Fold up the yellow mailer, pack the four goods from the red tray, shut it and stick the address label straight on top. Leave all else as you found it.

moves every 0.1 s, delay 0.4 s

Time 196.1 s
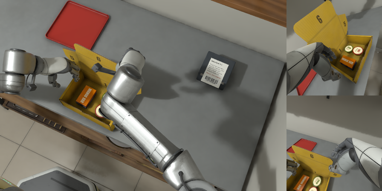C568 R478736373468593518548500587032t515527634i525574636m506575635r489575631e529692261 L424779378505599490410500455054t513485634i525414636m506414635r489415631e322772374

L484494507496517497500
L484494507496517497500
L484493507495516497500t500500501
L484493508494511496500t500500501
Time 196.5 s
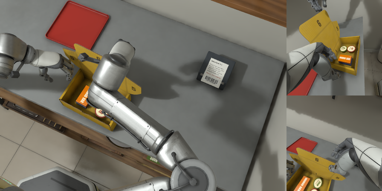C568 R474735377473595515548500588032t515527634i525574636m506575635r489575631e527691272 L417776380507598483402503480050t513482634i525416636m506416635r489416631e311767376

L485493509493505496500
L488495510492496497500
L493497510491488497500
L495497509491484497500
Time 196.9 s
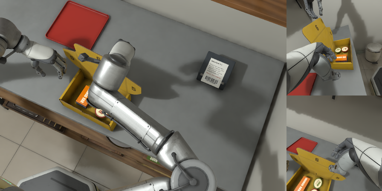C568 R474735377473595515548500588032t515527634i525574636m506575635r489575631e527691272 L410774383507597475400508504050t513482634i525416636m506416635r489416631e304761378

L494498508492484498500
L494497508492484498500e491511489
L494497508491484497500
L494498509492484497500
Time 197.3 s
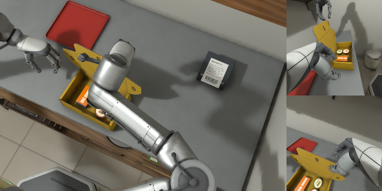C568 R474735377473595515548500588032t515527634i525574636m506575635r489575631e527691272 L407772387515592464401514494050t513482634i525416636m506416635r489416631e299762376

L494498508492484497500
L495497507492485497500
L495497508492485497500
L494498508492484497500
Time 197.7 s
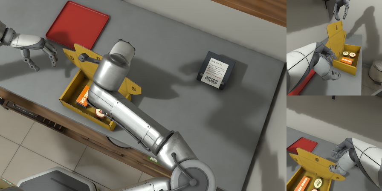C568 R474735377473595515548500588032t515527634i525574636m506575635r489575631e527691272 L405771391528586458406515468050t513482634i525416636m506416635r489416631e294766371

L494498507492484497500
L495497507491484497500
L495497507491484498500
L495497507492485498500
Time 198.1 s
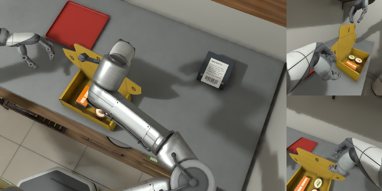C568 R474735377473595515548500588032t515527634i525574636m506575635r489575631e527691272 L403769395542579456417513446050t513482634i525416636m506416635r489416631e290770366

L495498507492485497500
L497498509492485496500
L501498511492485496500
L513499518493486493500
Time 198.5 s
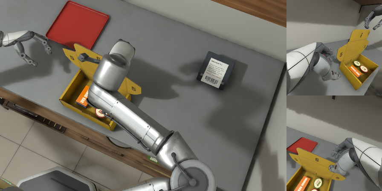C568 R474735377473595515548500588032t515527634i525574636m506575635r489575631e527691272 L401768398555572458433508426050t513482634i525416636m506416635r489416631e288774361

L525501526494487489500
L532502531494488487500
L534501532495489488500
L529500526496491490500
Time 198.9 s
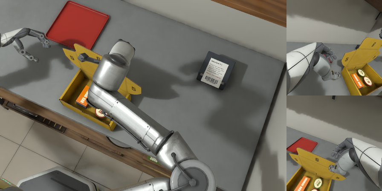C568 R474735377473595515548500588032t515527634i525574636m506575635r489575631e527691272 L402767404569563463452501412050t513482634i525416636m506416635r489416631e289780356

R499499498 L521500518497493492500
L511499509499496495500
hold
hold
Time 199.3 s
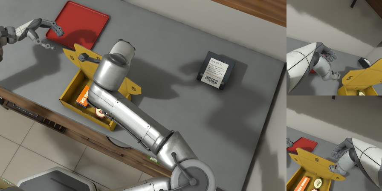C568 R474735377473595515548500588032t515527634i525574636m506575635r489575631e527691272 L416767418584546471467500406050t513482634i525416636m506416635r489416631e305787355

L499500500
hold
hold
hold
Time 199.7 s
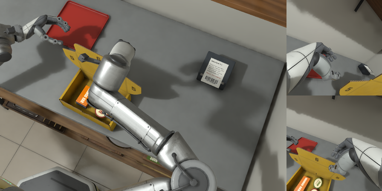C568 R474735376473595515548500588032t515527634i525574636m506575635r489575631e527691272 L420767421588541474472500404050t513482634i525416636m506416635r489416631e313790354

R500500500 L500499499
hold
hold
hold
R490504503 L508499493
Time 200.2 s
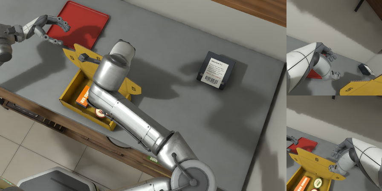C568 R474735377473595515548500588032t515527634i525574636m506575635r489575631e527691272 L420767422588541474472500404050t513482634i525416636m506416635r489416631e313790354

R481509508 L516499488
R476514513 L520499486
R473516515 L519499486
R472516514 L511499490
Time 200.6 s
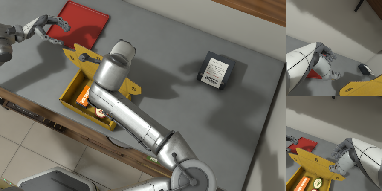C568 R474735377473595515548500588032t515527634i525574636m506575635r489575631e527691272 L421767421588541474472500404050t513482634i525416636m506416635r489416631e313790354

R471515513e489510531
R473513512e488509529
R478511510 L499498499
R488506505
